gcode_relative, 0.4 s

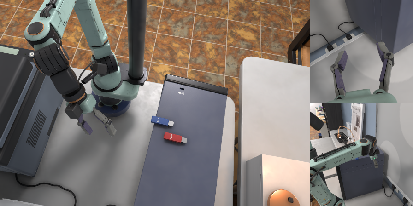R 274 74 433, 31 40 -86, 0 91 42, 55. Camera 433 190 979, -42 0 -91, -16 98 8

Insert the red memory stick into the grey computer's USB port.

G91 G1 X-10.9 Y43.3 Z22.2 A18.6 B23.3 C-14.8 S55.0
